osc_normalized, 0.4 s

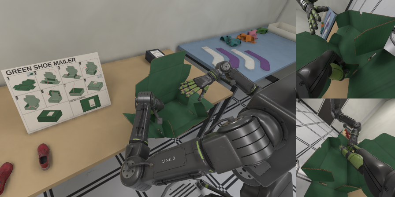R 405 -108 905, 8 31 -95, 5 95 31, 48, tips 69 88 86, 34 145 94, 6 157 98, -23 148 93, -49 124 82. L 463 123 836, 34 1 -94, -2 100 0, 0, tips 16 -40 123, 17 -51 125, 6 -45 63, -10 -43 56, -22 -42 51. Base. Camera -10 579 1516, 57 -49 -66, -57 -81 12

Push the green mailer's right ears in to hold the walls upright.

[-0.162, -0.078, -0.207, 0.295, -0.230, 0.182, -0.01, 0.000, 0.000, 0.000, 0.000, 0.000, 0.000, 0.000, 0.000, 0.000, 0.000, 0.000, 0.000, 0.000, 0.000, 0.000, -0.002, -0.002, 0.001, 0.000, 0.000, 0.000, 1.00, 0.000, 0.000, 0.000, 0.000, 0.000, 0.000, 0.000, 0.000, 0.000, 0.000, 0.000, 0.000, 0.000, 0.000, 0.000, 0.000, 0.000, 0.000]
